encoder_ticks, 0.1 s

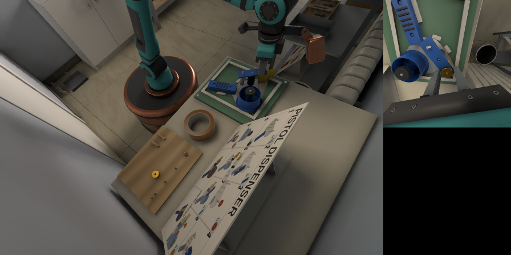R joints -3 12 88 -1 81 -16, 776 36 89, -1 -1 -100, -33 94 -1, 32. Camera 971 -441 605, -43 25 -87, 75 63 -19
2013,2181,3047,2042,2965,1863,32

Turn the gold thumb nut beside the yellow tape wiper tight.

2015,2182,3047,2045,2965,1446,32
